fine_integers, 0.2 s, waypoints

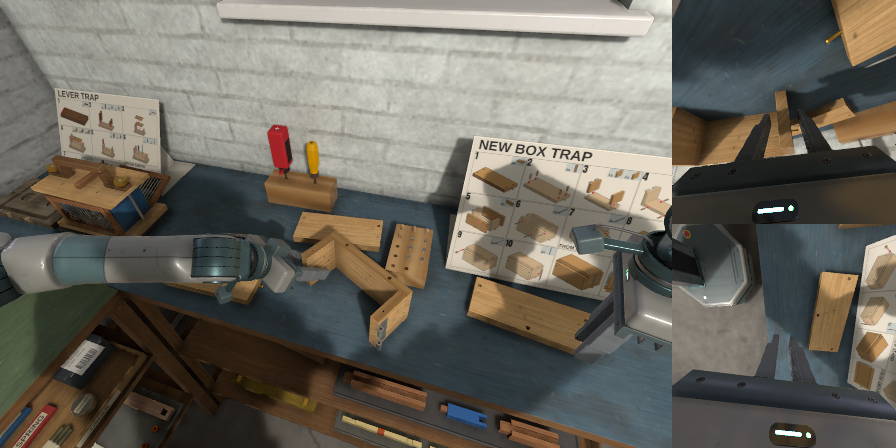R 535 -323 162, 0 0 -100, 98 -21 0, 19. L 648 146 47, 61 -36 -71, 51 86 0, 50. Base. Camera 226 -61 636, 67 24 -70, 30 -95 -4
53548,-32321,16162,-24464,-19672,27,1900,64785,14557,4662,6227,22866,-2539,4960,0,0,0

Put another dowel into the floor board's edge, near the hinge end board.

56851,-28284,15154,-24108,-20089,32,1900,62882,15702,6975,6226,22876,-2556,4960,0,-2,2
